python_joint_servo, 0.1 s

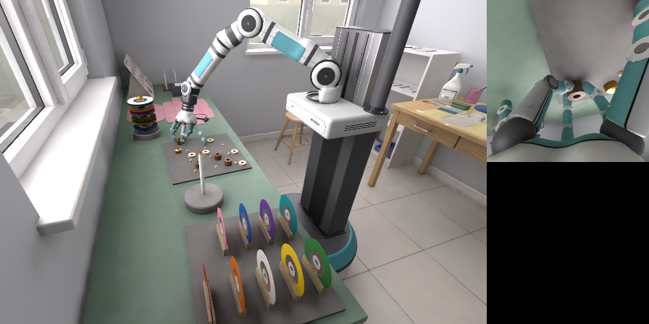R joints 33 55 85 29 37 -92, 628 -286 20, 25 18 -95, 78 55 31, 33, tips 0 3 139, 110 -35 130, 21 26 146, -22 29 147, -112 -37 129. Torso joints 650. Base. Camera 720 864 606, -29 -79 -54, -94 33 2
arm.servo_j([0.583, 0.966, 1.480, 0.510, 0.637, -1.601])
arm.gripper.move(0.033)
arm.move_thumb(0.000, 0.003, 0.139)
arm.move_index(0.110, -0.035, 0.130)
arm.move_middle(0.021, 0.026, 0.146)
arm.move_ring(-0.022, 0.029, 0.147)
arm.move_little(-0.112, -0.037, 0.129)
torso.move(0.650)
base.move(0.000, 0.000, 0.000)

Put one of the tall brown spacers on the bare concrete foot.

arm.servo_j([0.581, 0.927, 1.500, 0.496, 0.654, -1.583])
arm.gripper.move(0.018)
arm.move_index(0.112, -0.036, 0.129)
arm.move_middle(0.015, 0.026, 0.145)
arm.move_ring(-0.015, 0.027, 0.145)
arm.move_little(-0.113, -0.037, 0.129)
